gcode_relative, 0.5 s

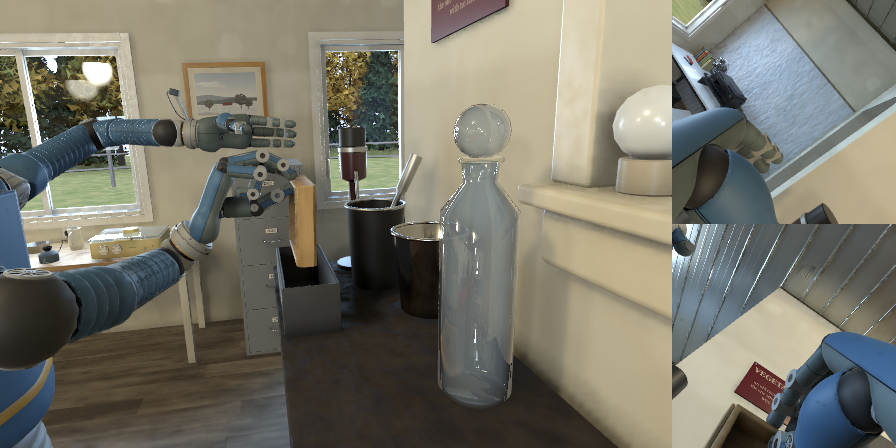R 771 -27 279, 100 -1 8, -8 2 100, 3, tips 27 58 197, 42 87 199, 11 87 199, -18 69 90. L 746 321 391, 71 -70 -9, -70 -71 0, 154, tips 26 17 196, 37 -167 199, 7 -168 200, -22 -169 194. Camera 721 -974 389, 16 96 -22, 98 -17 -4

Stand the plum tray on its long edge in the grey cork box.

T1 G91 G1 X-6.9 Y-0.6 Z-29.1 A0.6 B0.2 C0.5 S0.0
T2 G91 G1 X0.1 Y0.5 Z-0.1
